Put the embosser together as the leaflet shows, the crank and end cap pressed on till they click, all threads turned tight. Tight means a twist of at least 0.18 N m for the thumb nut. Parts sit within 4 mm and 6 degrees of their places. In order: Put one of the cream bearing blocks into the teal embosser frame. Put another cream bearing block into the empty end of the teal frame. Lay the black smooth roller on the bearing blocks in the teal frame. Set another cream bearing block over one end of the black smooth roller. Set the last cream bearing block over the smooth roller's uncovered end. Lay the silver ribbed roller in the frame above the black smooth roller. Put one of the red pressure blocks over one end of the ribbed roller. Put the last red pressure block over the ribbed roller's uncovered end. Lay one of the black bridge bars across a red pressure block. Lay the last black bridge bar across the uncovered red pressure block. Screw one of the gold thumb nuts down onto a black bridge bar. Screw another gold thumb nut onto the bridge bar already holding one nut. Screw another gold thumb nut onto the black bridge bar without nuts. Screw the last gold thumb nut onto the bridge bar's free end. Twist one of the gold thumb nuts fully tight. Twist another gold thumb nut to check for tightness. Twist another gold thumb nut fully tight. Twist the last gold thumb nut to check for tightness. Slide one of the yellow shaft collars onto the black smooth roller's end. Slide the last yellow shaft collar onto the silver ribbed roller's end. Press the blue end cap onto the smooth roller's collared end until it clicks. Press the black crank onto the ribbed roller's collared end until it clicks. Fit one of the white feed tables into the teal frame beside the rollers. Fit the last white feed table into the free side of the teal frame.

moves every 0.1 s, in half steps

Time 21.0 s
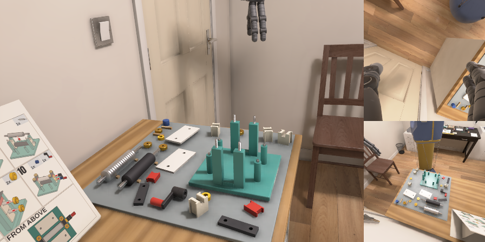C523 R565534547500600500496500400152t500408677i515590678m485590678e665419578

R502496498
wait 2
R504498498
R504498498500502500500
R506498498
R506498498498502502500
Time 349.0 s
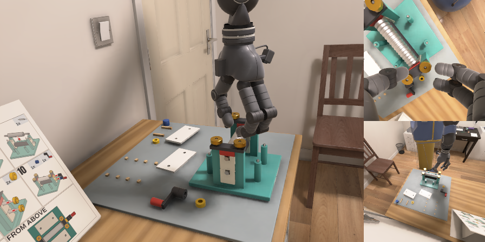C523 R522563392499600500543500410044t500460666i515527660m485527660e557427483

Rt500509495
R502498498t500507499
Rt500505500e500498494
Rt500497501i500498500m500499500
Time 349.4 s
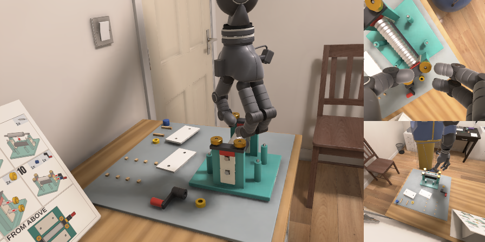C523 R522563392500600500543500410031t500472659i515525660m485525660e557426483

Rt500502500i500499500
hold
hold
hold
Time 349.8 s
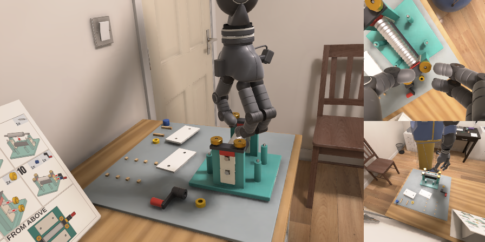C523 R522563392500600500543500410028t500473659i515524660m485524660e557426483

R502518498
R504536498
R504542498
R502534498
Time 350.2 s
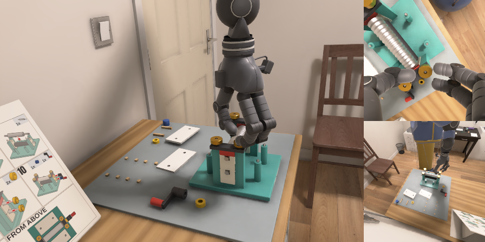C523 R522569392500600500543500410028t500474659i515524660m485524660e555430482

R504520498502498502500
hold
R502496498500500500500
hold
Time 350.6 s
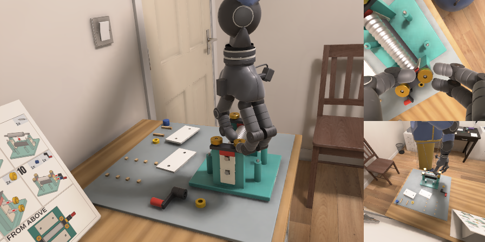C523 R522572392500600500543501410028t500474659i515524660m485524660e554432481

hold
hold
hold
Rt500504500i500495500m500495500
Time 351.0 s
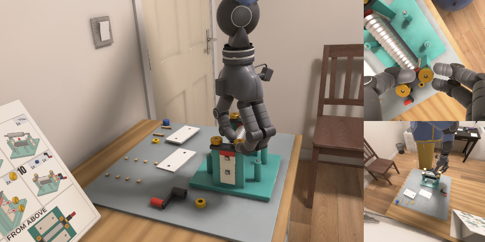C523 R522572392500600500543500410028t500474659i515524660m485524660e554432482

hold
R502498498500502500500t500504500i500495500m500495500
Rt500504500i500495500m500495500
Ri500495500m500495500
Rt500501498i500498499m500498499
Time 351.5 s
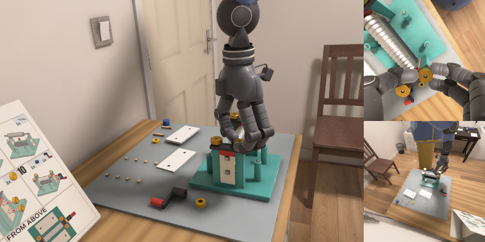C523 R522572392500600500542500409017t500478659i515518660m485518660e554432482

R502500498500502500500t500508495i500493496m500493496
R502500498500506500500t500514491i500488493m500488493
R502498498500526502500t500516491i500487493m500487493e498508502
R502498498500548502500t500517491i500486494m500485493
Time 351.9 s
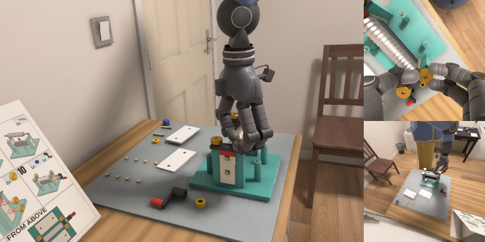C523 R522572392499600500534500406014t500480657i515516659m485517659e554433482

R502496498500558500500
R502496498500560498500e492522508
R502498498500560500500
R502498498500556500500
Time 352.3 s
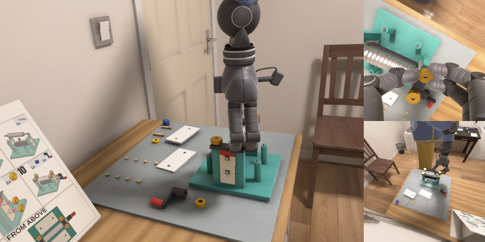C523 R522572392500600500497500400014t500480658i515516659m485517659e553437484

R502498498500544500500
R502498498502530500500
R502498498502522500500
R502498498500520500500e498508498
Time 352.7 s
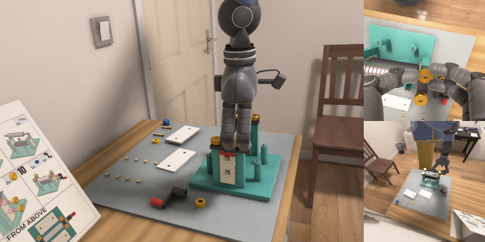C523 R522572392500600500467500406013t500480658i515516659m485517659e552440486

R502498498500520500500
R502498498500520500500
R502498498500520500500
R502498498500522500500
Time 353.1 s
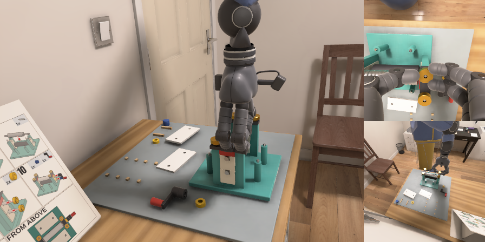C523 R522572392500600500454500411013t500480658i515516659m485517659e552441486

R502498498500522500500
R502498498500522500500
R502498498502520500500
R502498498502520500500e498504498
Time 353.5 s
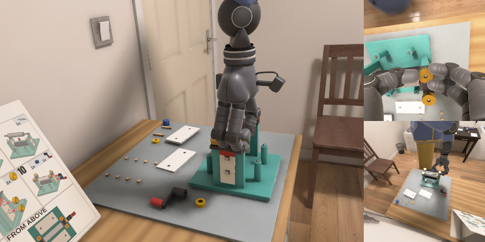C523 R522572392500600500441500419013t500480658i515516659m485516659e551443487

R502498498500522500500
R502498498500522500500
R502498498500522500500
R502498498500522500500
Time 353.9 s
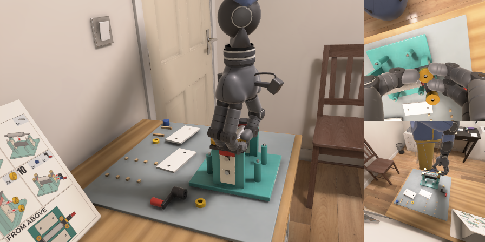C523 R522572392500600500429500429013t500480658i515516659m485516659e551444488

R502498498500496500500
hold
hold
hold
hold
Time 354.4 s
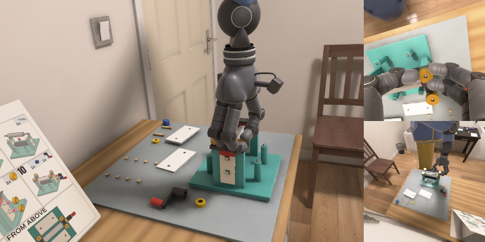C523 R522572392500600500431500428013t500480658i515516660m485516659e551444488

Rt500512493i500489494m500490495
Rt500504498i500496498m500496498
Rt500499500i500501500m500501500
Rt500498500i500502500m500502500
Rt500497500i500503500m500503500
Rt500496500i500503500m500504500
Rt500495500i500506500m500507500
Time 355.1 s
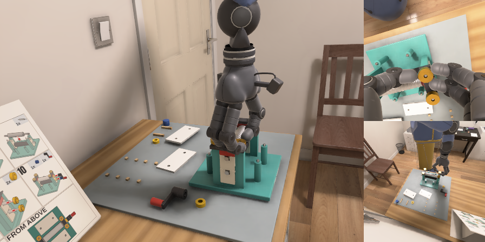C523 R522572392500600500431500428021t500476658i515520660m485519659e551444488

Rt500498500i500506500m500507500
Ri500504500m500504500
R502492498500496500500i500501500
R498460500500486500500m500499500
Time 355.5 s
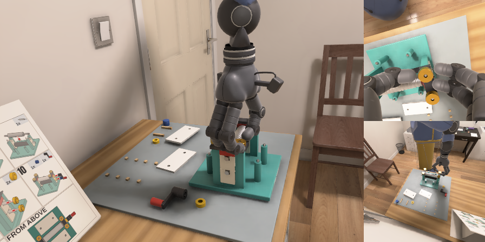C523 R522571392500600500433500426028t500474658i515525660m485525659e551444488

R492430502500476500500t500500501e518450502
R478422508500460502500
R466434514502444502500
R456458518502436500500m500500501
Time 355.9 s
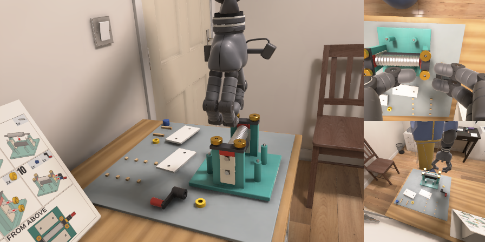C523 R516556395499600500461500408028t500474659i515525660m485524659e556432489

R456484516500434500500e508476494
R468524512500438500500
R484556506500444500500
R496576502500466500500
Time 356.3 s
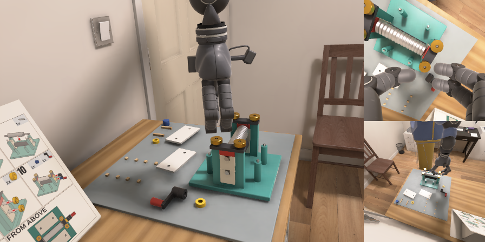C523 R510564397501600500504500400028t500474659i515525660m485525660e556431487

R500570500500488502500e482542490
R504542498
R504512498
hold
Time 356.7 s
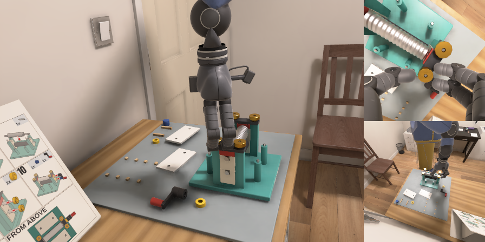C523 R510572397500600500506500400028t500474659i515525660m485525660e553437486

hold
Rt500504500i500496500m500495500
Rt500505500i500495500
R502498498502502500500i500495500m500495500
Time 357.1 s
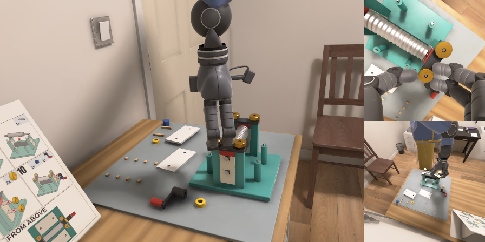C523 R510572397500600500506500400021t500478659i515521660m485521660e553437486

Rt500503500i500495500m500495500
R504498496500502500500t500498500i500495500m500498500
Rt500499499i500499500
R502498498500502500500t500506496i500496498m500495497
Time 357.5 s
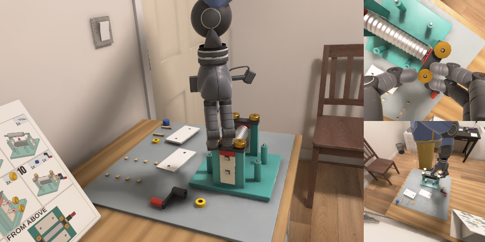C523 R510572397500600500504500400019t500477659i515518660m485519661e553437486

R502500500500506500500t500514492i500491495m500489494
R504498498500526500500t500518490i500487493m500486492
R504496498500546500500t500516491
R504496498500556500500t500516491i500487493m500485493e494522508
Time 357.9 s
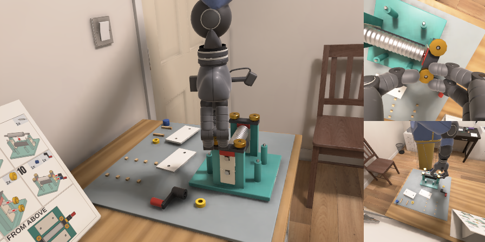C523 R510572397500600500486500401014t500481657i515516659m485517659e553439487

R502496496500560500500t500516492i500487494
R500496498502560500500i500489494
R500496498500558500500i500491495m500483492e494522506
R500498498500490500500
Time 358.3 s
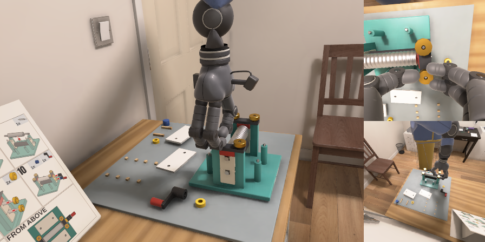C523 R511572397500600500447500415013t500481657i515512658m485520660e552443489

R500498500
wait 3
Rt500512494i500494497m500486494
Rt500504498i500498499m500495498
Rt500499500i500501500m500501500
Rt500498500i500502500m500502500
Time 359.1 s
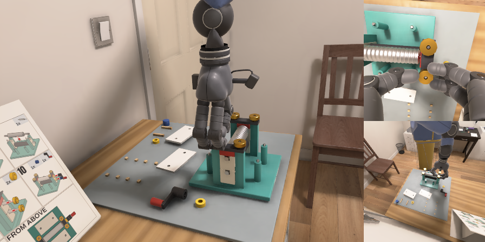C523 R511572397500600500459500409015t500480658i515514659m485520660e552442488

Rt500497500i500503500m500503500
Rt500496500i500504499m500503500
Rt500494501i500510500m500505500
Rt500497501i500510501m500503500
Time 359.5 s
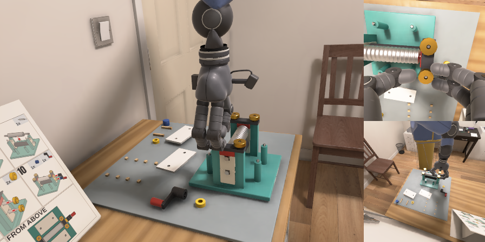C523 R511572397500600500459500409024t500475658i515519659m485524661e552442488

Ri500508501m500501499
R502492498500498500500i500502501
R502464498500496500500m500499500
R506434502500494500500i500498500
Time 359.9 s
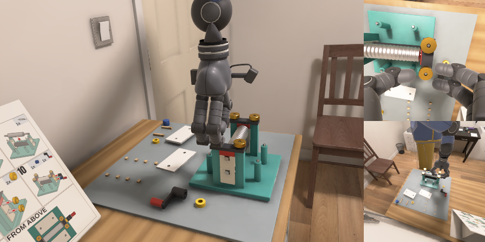C523 R511570397500600500460500408029t500474659i515526660m485525660e553440489

R518422516500482500500i500499500e526448524
R534426534500466500500
R548444550500454500500
R558464562500450500500
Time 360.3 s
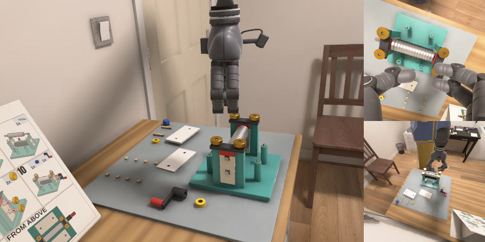C523 R519554406499600499487499401028t500474659i515525660m485525660e560429498

R564482568502450498500e538472566
R564490568502452498500e538476564
R562504564502452498500e534488564
R558520558500452498500e526502558
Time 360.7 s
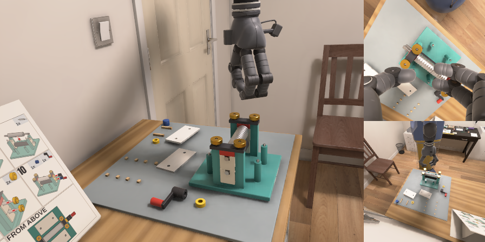C523 R532554421500600500524500403028t500474659i515525660m485525660e569423512

R544550544500458498500
R526572524502466500500
R512578510502482500500
R504564500e480542498
